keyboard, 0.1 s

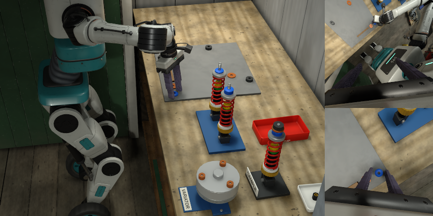R 43 1097 1490, 15 99 -9, -53 0 -85, 47. L -125 657 1784, -22 91 -36, -36 -42 -83, 128. Base. Camera 1124, 0 62 78, 100 1 0

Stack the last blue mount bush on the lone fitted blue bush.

R> x40
